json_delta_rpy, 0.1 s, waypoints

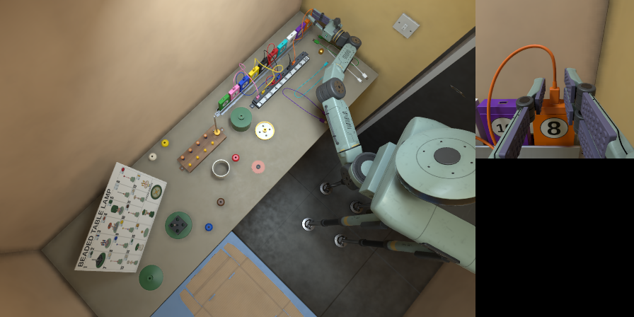R 728 -654 132, 97 -26 -2, -26 -97 0, 24. Base. Camera 563 445 1440, 10 -21 -97, -87 -49 1

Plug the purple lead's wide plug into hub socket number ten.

{"arm": {"position": {"x": -7.2, "y": 0.5, "z": 0.0}, "rotation": {"roll": 0.3, "pitch": 0.0, "yaw": 0.0}}, "base": {"forward": 0.1, "left": 0.4, "turn_left": 0.0}}
